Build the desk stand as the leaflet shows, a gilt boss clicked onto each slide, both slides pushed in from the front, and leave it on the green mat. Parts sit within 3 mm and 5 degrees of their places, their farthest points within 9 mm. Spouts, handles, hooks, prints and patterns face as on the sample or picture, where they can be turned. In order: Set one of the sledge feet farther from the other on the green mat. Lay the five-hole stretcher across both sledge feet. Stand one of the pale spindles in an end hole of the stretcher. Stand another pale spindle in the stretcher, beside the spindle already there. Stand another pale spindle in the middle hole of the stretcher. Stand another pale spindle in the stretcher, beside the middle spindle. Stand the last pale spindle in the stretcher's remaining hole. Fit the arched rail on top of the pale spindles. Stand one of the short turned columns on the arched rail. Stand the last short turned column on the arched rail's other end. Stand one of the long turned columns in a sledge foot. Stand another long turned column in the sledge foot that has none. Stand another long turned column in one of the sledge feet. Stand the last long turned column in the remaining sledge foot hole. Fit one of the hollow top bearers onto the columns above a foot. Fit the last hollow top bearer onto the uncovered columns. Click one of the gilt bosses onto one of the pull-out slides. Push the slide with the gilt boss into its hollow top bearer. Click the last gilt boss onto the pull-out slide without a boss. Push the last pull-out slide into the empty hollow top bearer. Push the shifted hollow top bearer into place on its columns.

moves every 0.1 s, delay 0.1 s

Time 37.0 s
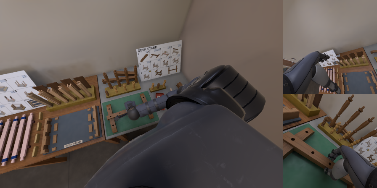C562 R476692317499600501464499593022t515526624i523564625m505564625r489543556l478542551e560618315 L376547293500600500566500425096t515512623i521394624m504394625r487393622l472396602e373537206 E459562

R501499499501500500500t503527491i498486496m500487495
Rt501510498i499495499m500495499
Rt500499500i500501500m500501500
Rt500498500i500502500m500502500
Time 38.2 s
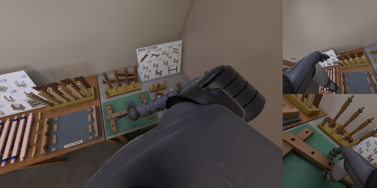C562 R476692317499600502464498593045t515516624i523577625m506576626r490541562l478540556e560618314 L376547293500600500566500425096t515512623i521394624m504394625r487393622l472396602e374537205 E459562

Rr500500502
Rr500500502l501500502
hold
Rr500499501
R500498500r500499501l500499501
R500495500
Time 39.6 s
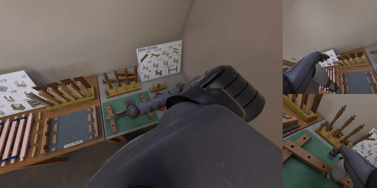C562 R476680317499600502464498593045t515516624i523577625m507577626r490540566l478539559e562616317 L376547293500600500566500425096t515512623i521394624m504394625r487393622l472396602e374537205 E459562

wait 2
Rt500497501i500505501m499496498
Rt500489502i497514502m498480487
Rt500479500i495521500m499472471
Rt500477497i494522497m501474458
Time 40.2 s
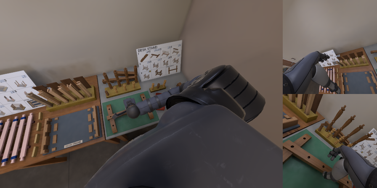C562 R476680317499600502464498593049t515512626i523583627m505569621r490540566l478539559e562616317 L376547293500600500566500425096t515512623i521394624m504394625r487393622l472396602e374537205 E459562

Rt501483497i495514497m502488465
Ri497507498m501496484
Rt500497499m500499494
Rm500500497
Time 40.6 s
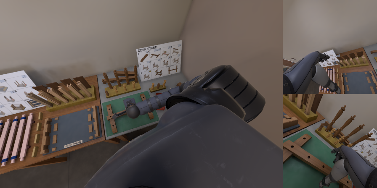C562 R476680317499600502464498593071t515488623i516605624m506544578r490540566l478539559e562616317 L376548293500600500566500425096t515512623i521394624m504394625r487393622l472396602e374537205 E459562

R499499501t500508501i500496501m500500497
R497495505t500516502i500489502
R493490512501501500500t500516501i500488501
R485483522502502500500t500513500i500487500
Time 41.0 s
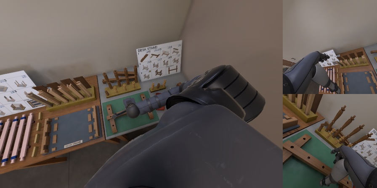C562 R476679318499600501464498593061t515496624i516600625m506544575r490540566l478539559e561616318 L376547293500600500566500425096t515512623i521394624m504394625r487393622l472396602e374537205 E459562

R476477531503503500500t500512500i500489500
R469477537503502500500t500515500i500488500e475496515
R466480540502502500500t500514500i500488500e471495516
R465485542502502501500t500510500i500488500e471494514
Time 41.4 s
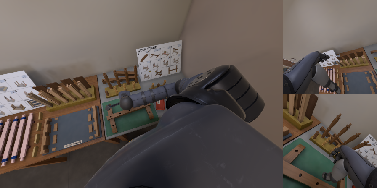C562 R467671330499600505467495594035t515514625i516584626m506544575r490540566l478539559e554614322 L376547293500600500566500425096t515512623i521394624m504394625r487393622l472396602e374537205 E459562

R466489543t500508500i499488500e471494512
R469495543501500501500t500508500i500488500e473493510
R474500542501500501500t501507498i501491498m500500499r500500499e477493509
R482503533t500501500i500497500r501500500e483495506
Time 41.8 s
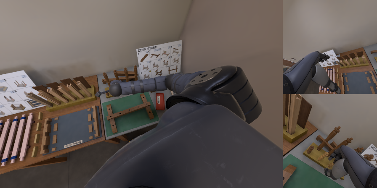C562 R452666348499600507469493595015t515526625i515568626m506543575r490540566l478539559e542612327 L376547293500600500566500425096t515512623i521394624m504394625r487393622l472396602e374537205 E459562

R490503521501500501500t500505499i500493499r500500499e490497503
R496502510t501517495i502483495m500500497r500500498l501501498e496499501
Rt500502500i500498500m500500501r499500500l501500500e499500501
Rt499494502i499507502r500500501
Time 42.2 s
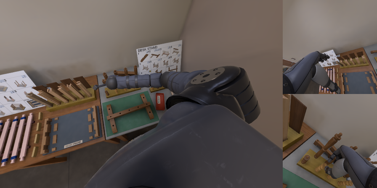C562 R447667358498600507469492595000t516535623i516557624m506544573r490540565l479539559e537610329 L376547293500600500566500425096t515512623i521394624m504394625r487393622l472396602e374537205 E459562

Rm500500502
Ri499505501
Rt500499500
hold
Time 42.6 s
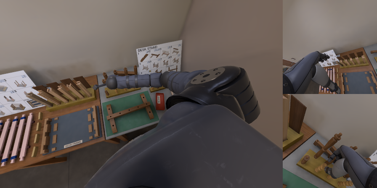C562 R447667358498600508469492595009t515530624i515564625m506544575r490540566l479539559e537610329 L376547293500600500566500425096t515512623i521394624m504394625r487393622l472396602e374537205 E459562

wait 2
R500502500500501501500
R500504500
R500508500
R501510500
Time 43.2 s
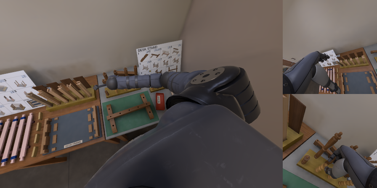C562 R447668358497600508470492595009t515530624i515564625m506544575r490540566l479539559e537610329 L376547293500600500566500425096t515512623i521394624m504394625r487393622l472396602e374537205 E459562

R501509500
R500505500501501501500
hold
R500501500500500500500
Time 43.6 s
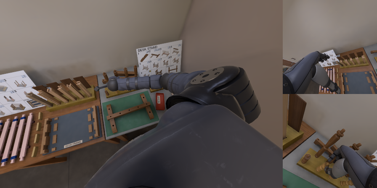C562 R447672358496600508471491595009t515530624i515564625m506544575r490540566l479539559e536611327 L376547293500600500566500425096t515512623i521394624m504394625r487393622l472396602e374537205 E459562

hold
Rt500505500i500495500
hold
Rt500505500i501494500
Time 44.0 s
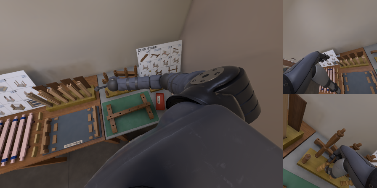C562 R447672358497600508470491595005t515532624i515562626m506543575r490540566l479539559e536611327 L376547293500600500566500425096t515512623i521394624m504394625r487393622l472396602e374537205 E459562

Rt500504500i501494500
Rt500504500i501494500
Rt500501500i500498500
Rt501505498i501495498m500500499
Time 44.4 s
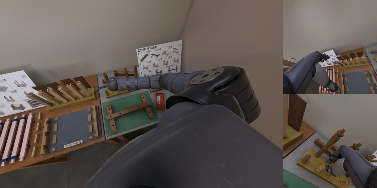C562 R447672358497600508470491595000t515535625i516557626m506543575r490540566l479539559e536611327 L376547293500600500566500425096t515512623i521394624m504394625r487393622l472396602e374537205 E459562

Rt501509497i502491496m500500497r500500497l500500498
Rl501500497
Rt501509497i501491497m500500497r500500497
Rm500500497r500500497l501501497
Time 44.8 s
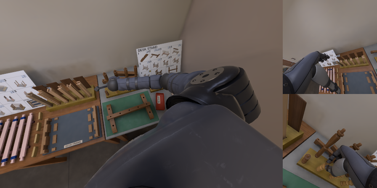C562 R447672358497600508470491595000t515536624i517556625m506544572r490540563l479539557e536611327 L376547293500600500566500425096t515512623i521394624m504394625r487393622l472396602e374537205 E459562

Rm500500497r500500497
hold
R500498500m500500497r500500497l500500498
R500496500
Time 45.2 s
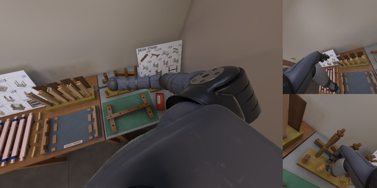C562 R447672358497600508470491595000t515536624i516556626m507544569r490540560l479540554e536611327 L376547293500600500566500425096t515512623i521394624m504394625r487393622l472396602e374537205 E459562

R500491496
R499486489m500500497r500501498l500501498
R498483478
R497483465
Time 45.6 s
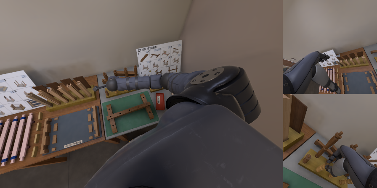C562 R447667355497600508470491595000t515536624i516556626m507544565r491540558l479540552e537611328 L376547293500600500566500425096t515512623i521394624m504394625r487393622l472396602e374537205 E459562

R496485454m500501498r499501499l500501499e494506491
R496487449e491508489
R495489447e488510485
R495492447r500502499e486513482
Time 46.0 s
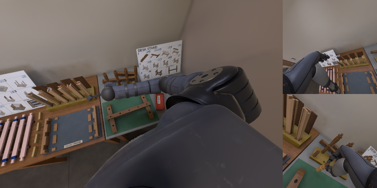C562 R445661336496600508470491595000t515536624i516556626m507545563r490541556l478541551e535614324 L376547293500600500566500425096t515512623i521394624m504394625r487393622l472396602e374537205 E459562

R496495447e485513479
R496497447500500499500e484512477
R496499451e484511477
R497502459e487509480
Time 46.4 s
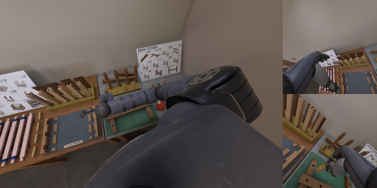C562 R444659313497600508470491595000t515536624i516556626m507545563r490543556l478542551e529620315 L376547293500600500566500425096t515512623i521394624m504394625r487393622l472396602e374537205 E459562

R499504472
R499505486
R500504496
R500502499
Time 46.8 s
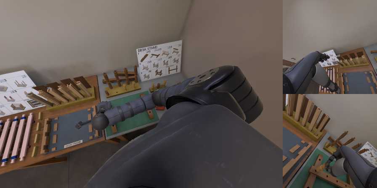C562 R443661303497600509470491595000t515536624i516556626m507545563r490543556l478542551e525622309 L376547293500600500566500425096t515512623i521394624m504394625r487393622l472396602e374537205 E459562

hold
hold
hold
R500501500
R501502501
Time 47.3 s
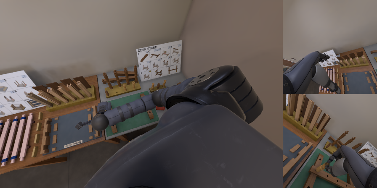C562 R443661303497600508470491595000t515536624i516556626m507545563r490543556l478542551e525622309 L376547293500600500566500425096t515512623i521394624m504394625r487393622l472396602e374537205 E459562

R501504501
R501506501
R500506500
R500505500
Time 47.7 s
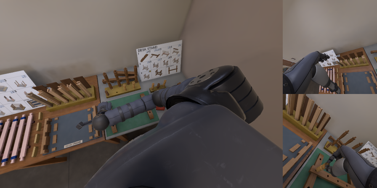C562 R443663303497600508470491595000t515536624i516556626m507545563r490543556l478542551e526623308 L376547293500600500566500425096t515512623i521394624m504394625r487393622l472396602e374537205 E459562

R500505500
R500505500
R500503500
R501502500
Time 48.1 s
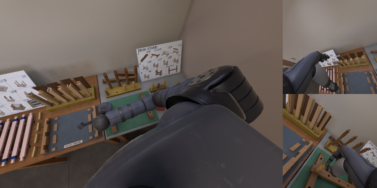C562 R443665303497600508470491595000t515536624i516556626m507545563r490543556l478542551e526623308 L376547293500600500566500425096t515512623i521394624m504394625r487393622l472396602e374537205 E459562

R501502500
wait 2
R500503501
R501504501499500500500
R501507501
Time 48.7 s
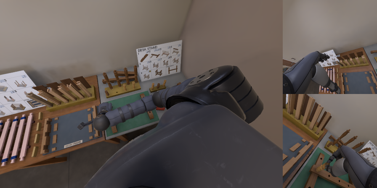C562 R443665303497600508470491595000t515536624i516556626m507545563r490543556l478542551e526623308 L376547293500600500566500425096t515512623i521394624m504394625r487393622l472396602e374537205 E459562

R502511502498500499500
R502514502
R503517502
R504520501
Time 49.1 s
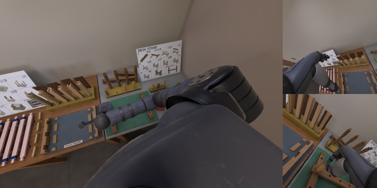C562 R442667304496600507470493595000t515537624i516556626m507545563r490543556l478542551e526623308 L376547293500600500566500425096t515512623i521394624m504394625r487393622l472396602e373537206 E459562

R504520501
R505521501
R505522502
hold
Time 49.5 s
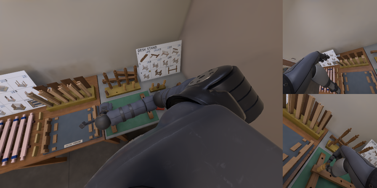C561 R442668305495600507470492595000t515537623i516556625m507545563r490543556l478542551e526624309 L375547293500600500566500425096t515512623i521394624m504394625r487393622l472396602e373537206 E459562

hold
R504519502e502501500
R504516502e501500501
R503511502
R501505501t501506499i501493498
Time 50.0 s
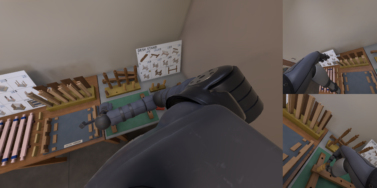C561 R442668304495600507470492595000t515537623i516556625m507545563r490543556l478542551e526623309 L375547293500600500566500425096t515512623i521394624m504394625r487393622l472396602e373537206 E459562

R501501501t500502499i500498499
R500499500t500499500i500501500
R500499500t500498500i500502500
Rt500497500i500503500
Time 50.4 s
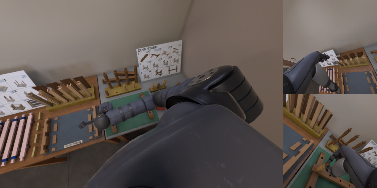C562 R443667303497600506470493595001t515535624i516556625m507545563r490543556l478542551e527623308 L376547293500600500566500425096t515512623i521394624m504394625r487393622l472396602e374537205 E459562

R500499500t500496500i499504500
R500498500t500496500i499506500m500499505r500498504l500499504
R501495502m500499504l500499503
R503491506m500499507r500498507l500498505
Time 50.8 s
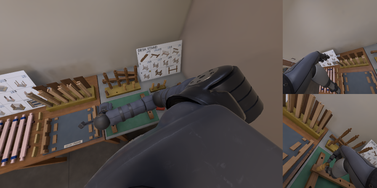C562 R443666304497600506470493595007t515531624i515562625m507544565r490542558l478541553e527623308 L376547293500600500566500425096t515512623i521394624m504394625r487393622l472396602e374537205 E459562

R508487515m500500504l500500503
R514485525m500501504r500500504l500500503
R521487535m500500502r500500502e525489525
R525491542m499500502r500500502l500500502e531486527
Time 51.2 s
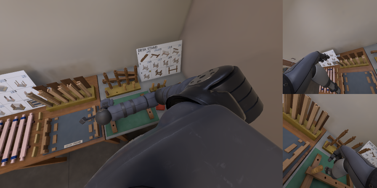C562 R446662310497600506470493595009t515530624i515564626m507544570r490540563l478540557e530621312 L376547293500600500566500425096t515512623i521394624m504394625r487393622l472396602e374537205 E459562

R527495546m499500502r500500502e534485525
R526498547m500500502l501500501e534484522
R524502547m500500502l501499501e532483520
R522505547e529482517
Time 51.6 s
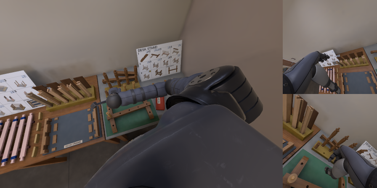C562 R457659328497600506470493595009t515530624i515564626m506544573r490540566l478540558e544615323 L376547293500600500566500425096t515512623i521394624m504394625r487393622l472396602e374537205 E459562

R518509548501500500500e524483514
R514512549e517485512
R509514547
R505514543501500500500
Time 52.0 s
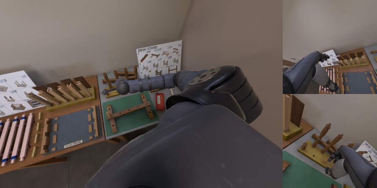C562 R464662349497600507470493595009t515530624i515564626m506544574r490540566l479539559e554608330 L376547293500600500566500425096t515512623i521394624m504394625r487393622l472396602e374537205 E459562

R502510532
R500507520
R500504508
R500501502
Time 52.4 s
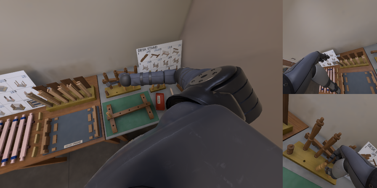C562 R466667363498600507470492595009t515530624i515564626m506544574r490540566l479539559e554606331 L376547293500600500566500425096t515512623i521394624m504394625r487393622l472396602e374537205 E459562

hold
hold
hold
R500502500
R500505500
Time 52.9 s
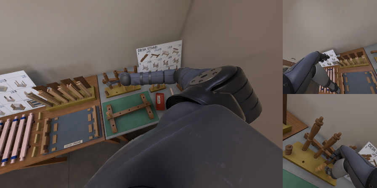C562 R466667364498600508470492595009t515530624i515564626m506544574r490540566l479539559e554606332 L376547293500600500566500425096t515512623i521394624m504394625r487393622l472396602e374537205 E459562

R500508499501500501500
R500510499
R500509500
R500506501
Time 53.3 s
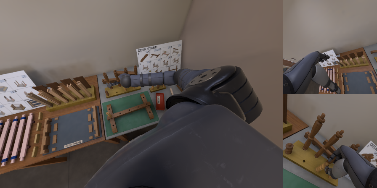C562 R466671364497600509470491595009t515530624i515564626m506544574r490540566l479539559e554607331 L376547293500600500566500425096t515512623i521394624m504394625r487393622l472396602e374537205 E459562

hold
R500501500
Rt500502501i500495500
Rt500503501
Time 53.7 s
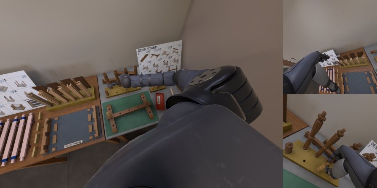C562 R465672364497600509470491595008t515530624i515563626m506544574r490540566l479539559e554608330 L376547293500600500566500425096t515512623i521394624m504394625r487393622l472396602e374537205 E459562

Rt500504500i500494500
Rt501505500i501494500
Rt500505500i501494500
Rt500505500
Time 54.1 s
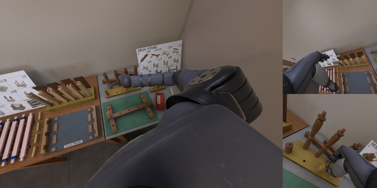C562 R465672364497600509470491595001t515534625i516557626m506544574r490540566l479539559e554608330 L376547293500600500566500425096t515512623i521394624m504394625r487393622l472396602e374537205 E459562

R500500500t500506499i500499499
Ri501493498
Rt501508497i502488496m500500497r500500497l500500498
Rt501508497i502487496l501500497
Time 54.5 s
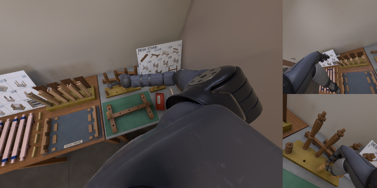C562 R465672364497600509470491595000t515536625i516557626m506544574r490540566l479539559e554608330 L376547293500600500566500425096t515512623i521394624m504394625r487393622l472396602e374537205 E459562

Rt501509497m500500497r500500497
Ri501490497m500500497r500500497l501501498
Rm500500497r500500497l500500498
hold
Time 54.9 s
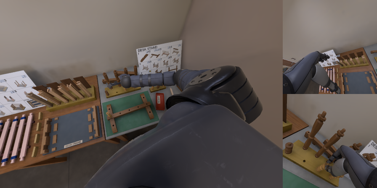C562 R465672364497600509470491595000t515535625i516555626m506544570r490540562l479540556e554608330 L376547293500600500566500425096t515512623i521394624m504394625r487393622l472396602e374537205 E459562

Rm500500497r500500497l500500498
R500500500
R500497500m500500497r500501497l500501498
R500494499
R499488493m500500497l500501498
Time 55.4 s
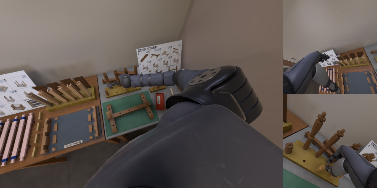C562 R465671364497600509470491595000t515535625i516555626m506544565r490541558l479540552e554607330 L376547293500600500566500425096t515512623i521394624m504394625r487393622l472396602e374537205 E459562

R499484485m500501498r499501499e502497503
R498483471
R496484459
R494487451t502510497m500500499r500501499l500501500
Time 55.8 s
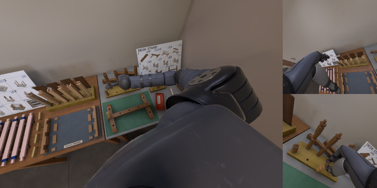C562 R465665355497600509470491595000t515535625i516555626m506545563r490542557l478541551e555607330 L376547293500600500566500425096t515512623i521394624m504394625r487393622l472396602e374537205 E459562

R494488449
R494491447500499499500e488513487
R495493447e486514486
R495496447e484516482
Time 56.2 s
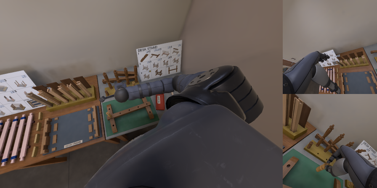C562 R462660333497600509469490595000t515535625i516555626m506545563r490543556l478542551e551612325 L376547293500600500566500425096t515512623i521394624m504394625r487393622l472396602e374537205 E459562

R495498449e484517479
R496501456e485514481
R497504465
R498505479
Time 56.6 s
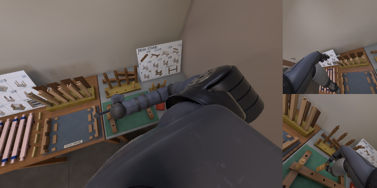C562 R461660313497600509470490595000t515535625i516555626m506545563r490543556l478542551e545619318 L376547293500600500566500425096t515512623i521394624m504394625r487393622l472396602e374537205 E459562

R499505491
hold
hold
hold
